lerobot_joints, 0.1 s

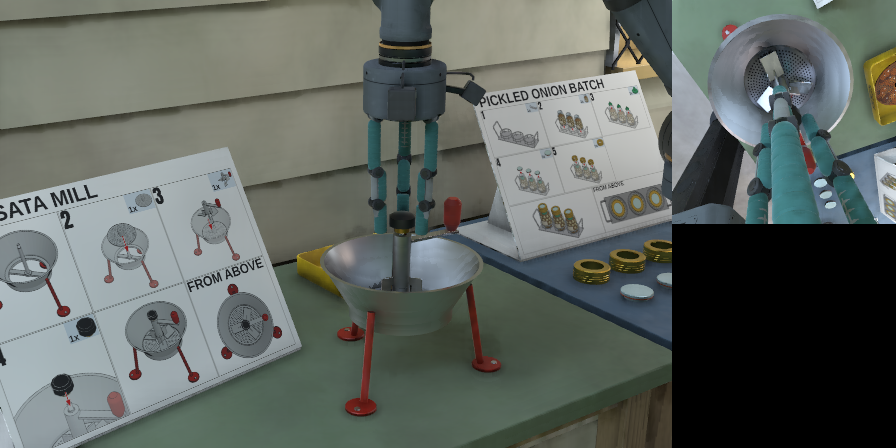R joints -34 -23 24 86 -24 83 -78, 396 407 213, 0 0 -100, 93 36 0, 43. Torso joints 691. Base. Camera -533 1088 616, 80 -50 -34, -53 -85 0
{"j1.pos": -33.9, "j2.pos": -23.3, "j3.pos": 24.0, "j4.pos": 86.3, "j5.pos": -23.6, "j6.pos": 82.5, "j7.pos": -77.7, "grip.pos": 34, "t1.pos": 691.2, "forward.pos": 0.0, "left.pos": 0.0, "turn_left.pos": 0.0}

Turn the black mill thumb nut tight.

{"j1.pos": -30.9, "j2.pos": -27.3, "j3.pos": 24.7, "j4.pos": 85.1, "j5.pos": -23.9, "j6.pos": 83.2, "j7.pos": -104.9, "grip.pos": 19, "t1.pos": 691.2, "forward.pos": 0.0, "left.pos": 0.0, "turn_left.pos": 0.0}
